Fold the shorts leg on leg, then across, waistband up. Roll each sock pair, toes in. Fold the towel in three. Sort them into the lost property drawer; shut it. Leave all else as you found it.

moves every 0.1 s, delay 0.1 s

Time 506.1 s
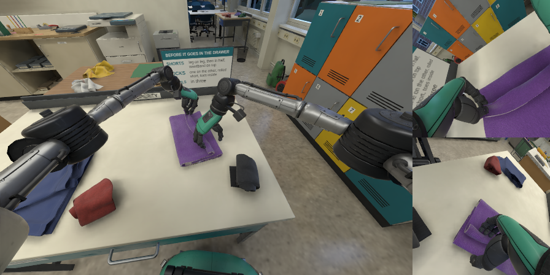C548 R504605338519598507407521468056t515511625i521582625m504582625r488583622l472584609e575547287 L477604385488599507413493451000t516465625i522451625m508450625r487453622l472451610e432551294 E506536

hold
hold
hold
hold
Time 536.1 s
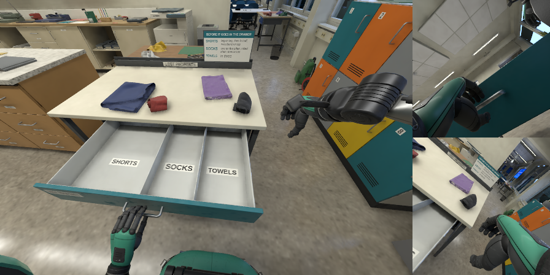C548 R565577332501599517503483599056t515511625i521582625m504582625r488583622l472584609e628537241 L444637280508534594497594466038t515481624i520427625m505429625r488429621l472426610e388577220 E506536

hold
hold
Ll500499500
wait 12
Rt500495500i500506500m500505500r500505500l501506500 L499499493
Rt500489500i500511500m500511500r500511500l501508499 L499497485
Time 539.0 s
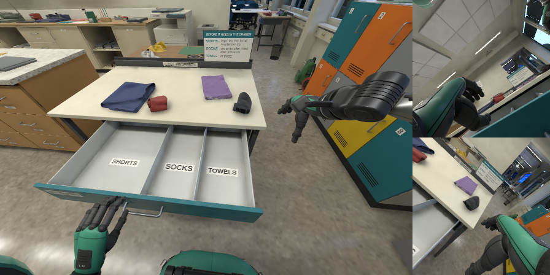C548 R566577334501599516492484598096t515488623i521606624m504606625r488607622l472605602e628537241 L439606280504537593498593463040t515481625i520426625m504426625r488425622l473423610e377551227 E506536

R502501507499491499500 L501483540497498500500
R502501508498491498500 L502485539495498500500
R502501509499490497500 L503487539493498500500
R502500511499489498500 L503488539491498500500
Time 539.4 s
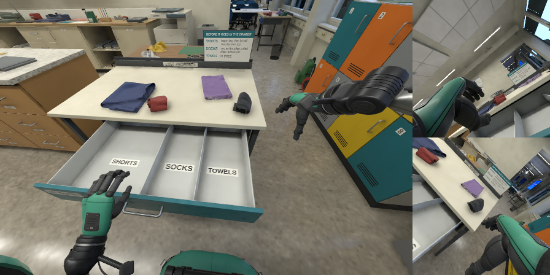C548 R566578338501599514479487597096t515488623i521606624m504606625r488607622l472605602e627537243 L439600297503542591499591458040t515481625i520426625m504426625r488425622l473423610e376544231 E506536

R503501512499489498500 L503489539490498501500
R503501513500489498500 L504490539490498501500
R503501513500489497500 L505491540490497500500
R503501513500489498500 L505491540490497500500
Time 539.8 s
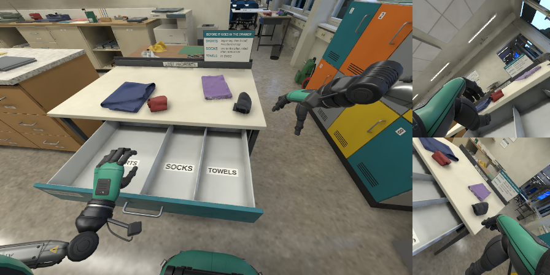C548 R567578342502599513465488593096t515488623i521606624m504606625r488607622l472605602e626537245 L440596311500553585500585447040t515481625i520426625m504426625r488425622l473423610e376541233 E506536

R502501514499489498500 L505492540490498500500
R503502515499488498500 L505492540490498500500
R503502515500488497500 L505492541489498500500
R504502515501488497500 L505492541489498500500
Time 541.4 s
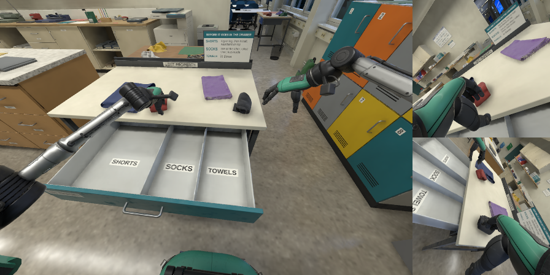C548 R572582370508598520411498545096t515488623i521606624m504606625r488607622l472605602e607541271 L449588379496595531512531406040t515481625i520426625m504426625r488425622l473423610e406568275 E506536

R503502514502487498500 L509500537490498499500
R502502513502489498500 L508500532491498499500e534483528
R502501510501492498500 L506500524493498500500
R501500506501494499500 L504499517496499500500
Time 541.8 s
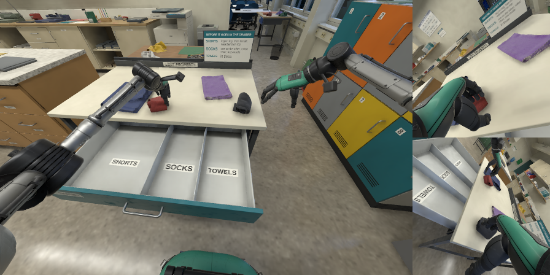C548 R573583376507597524404499529096t515488623i521606624m504606625r488607622l472605602e598541278 L452588392498599516515517403040t515481625i520426625m504426625r488425622l473423610e420561287 E506536

R500499503 L503500508498499500500
hold
hold
hold
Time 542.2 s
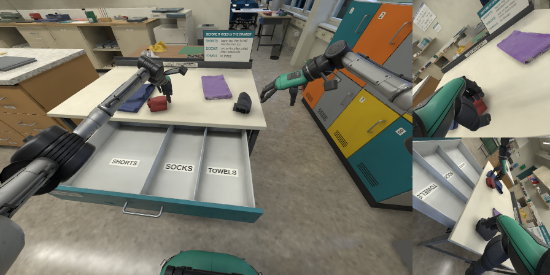C548 R573583377506597525403500525096t515488623i521606624m504606625r488607622l472605602e596541279 L453588395498599513516514402040t515481625i520426625m504426625r488425622l473423610e423560289 E506536

hold
hold
B502500502
B507499506
B514498512
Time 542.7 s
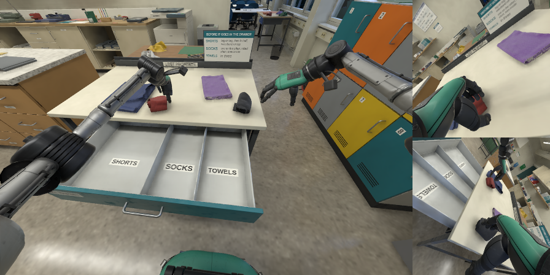C548 R573583377506597525403500525096t515488623i521606624m504606625r488607622l472605602e596541281 L453588396498599514516514402040t515481625i520426625m504426625r488425622l473423610e423560289 E506536

B521497518
B527497523
B530496526
B531496528
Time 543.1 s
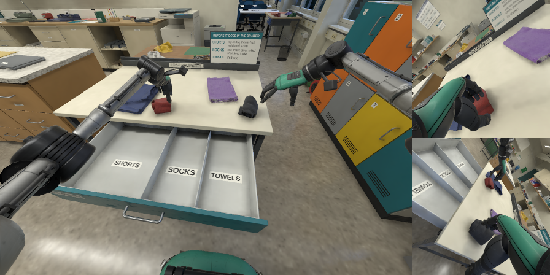C548 R573583377506597525403500525096t515488623i521606624m504606625r488607622l472605602e596541282 L453588395498599514516514402040t515481625i520426625m504426625r488425622l473423610e422560290 E506536

B531496528
B528497525
B523497520
B517498514
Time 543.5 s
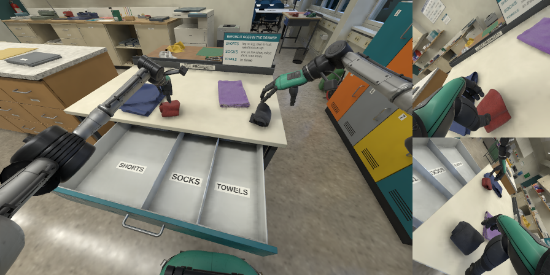C548 R573583377506597525403500525096t515488623i521606624m504606625r488607622l472605602e596541280 L453589395498599513516514402040t515481625i520426625m504426625r488425622l473423610e422560289 E506536

B510499508
L500498498
hold
hold
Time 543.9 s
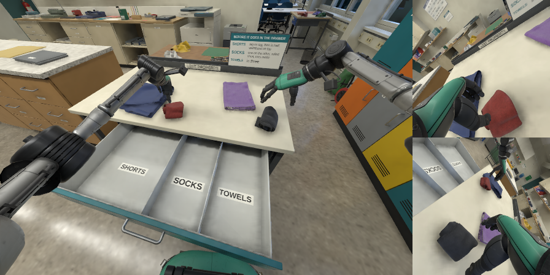C548 R573583377506597525403500525096t515488623i521606624m504606625r488607622l472605602e596541279 L453588395498599513516514402040t515481625i520426625m504426625r488425622l473423610e423560288 E506536

hold
hold
hold
hold
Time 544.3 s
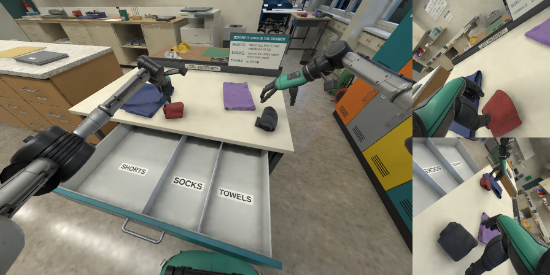C548 R573583377506597525403500525096t515488623i521606624m504606625r488607622l472605602e596541279 L453589395498599514516514402040t515481625i520426625m504426625r488425622l473423610e423560288 E506536

hold
Lt500506500i501494500m500494500r500495500l500494500
L500500500499499500500t500511500i501489500m500488500r500489500l500489500
R499500500500501500500 Lt500516500i500485500m500484500r500485500l500488499
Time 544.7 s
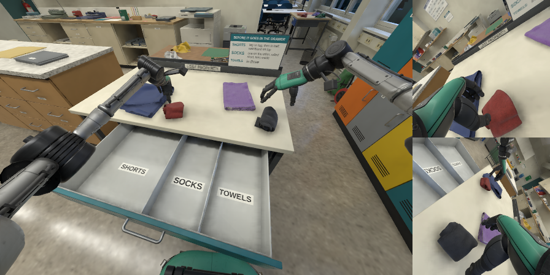C548 R573583377506597525403500525096t515488623i521606624m504606625r488607622l472605602e596541279 L453588396498599513516514402046t515484625i521422625m504422625r488422622l473419610e423560289 E506536

R499500499499501500500 L500500500499498500500t500517500i500483500m500483500r500483500l500488497
R499501499499501500500 L500501501498497499500t500517499i500483500m500483500r500486499l500488495
R499501499499501500500 L501501501497497499500t500515498i500488499m500485499r500487500l500489495
R498502499 L501502501498497500500i500492498r500492500l499491495
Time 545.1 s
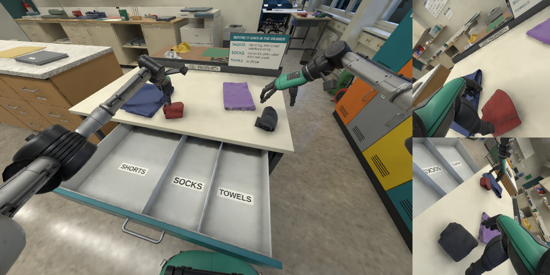C548 R572584377507597524404500527096t515488623i521606624m504606625r488607622l472605602e596541279 L453589396498599511520511403091t515505624i521399626m504400626r487402622l472403606e425559290 E506536

R498502499499502500500 L500502500498497500500i500497499m500496500r500494500
R498503499 L500502501498497500500r500497500
R499503499 L500503501498497499500
R499503498499501501500 L501504501498497500500
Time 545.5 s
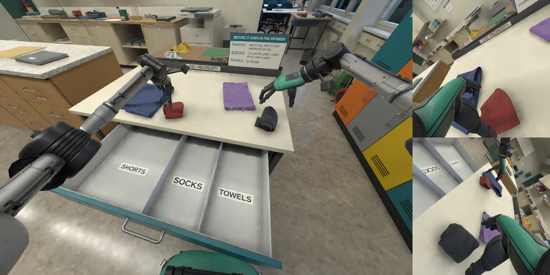C548 R572585377507597523404500529096t515488623i521606624m504606625r488607622l472605602e597541279 L453590396498600508524508403096t515512623i521395624m504394625r487394622l471396602e427558291 E506536

R499503498499502501500 L500504501498497500500
R498504498 L501503501498498500500
R498504499500502500500 L501504500498498499500
R498505499499502500500 L501505500498497499500
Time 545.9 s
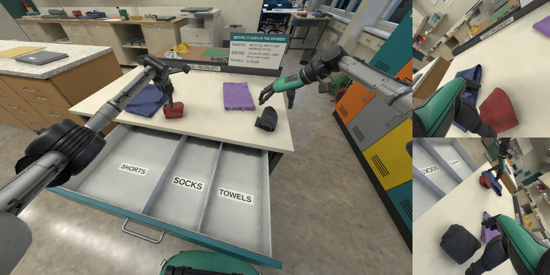C548 R571586376507597522405500530096t515488623i521606624m504606625r488607622l472605602e598542278 L453592396499600504527505404096t515512623i521394624m504394625r487393622l471396602e430558292 E506536

R498506498 L500506501498497500500
R498508498499501500500 L501507502498498500500
R498509498 L501508501499498500500
R498509498500502501500 L501508501499498500500
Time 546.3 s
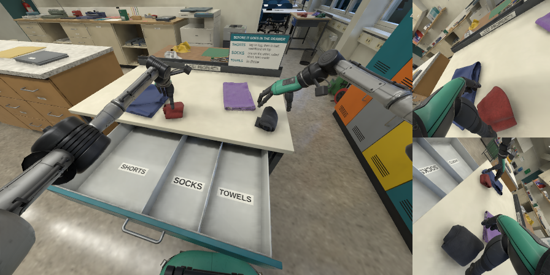C548 R570589375507598520405500533096t515488623i521606624m504606625r488607622l472605602e598544278 L454595397500600501531501405096t515512623i521394624m504394625r487393622l471396602e433557293 E506536

R498508498 L501508501499498500500
R499506498499501500500 L501505501499498499500
R500504499 L500504500
R500502499
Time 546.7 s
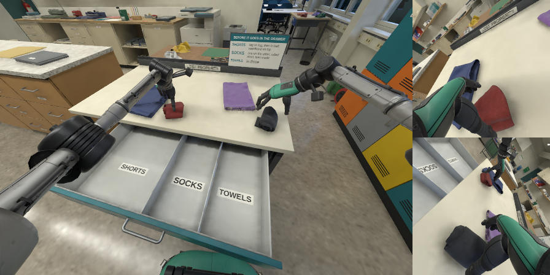C548 R570593375507598519406500534096t515488623i521606624m504606625r488607622l472605602e599545277 L454598397500600500534500406096t515512623i521394624m504394625r487393622l471396602e434557293 E506536

hold
hold
hold
R500502500 L500501500
R500504500 L500503500
